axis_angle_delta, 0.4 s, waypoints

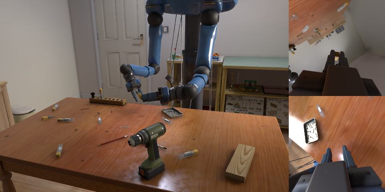R 449 -74 837, 9 60 -79, 83 -49 -28, 34. L 699 186 965, 60 -79 -13, 64 38 67, 16. Base. Camera 1563 930 1367, -72 -62 -32, -64 76 -3

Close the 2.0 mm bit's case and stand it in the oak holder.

right position: 2.6 14.4 -1.1; rotation: -0.82 0.15 0.55 27.5
left position: 0.0 0.0 0.0; rotation: -0.47 -0.88 0.08 0.1; gripper: 0.0
base: 0.0 0.0 0.0
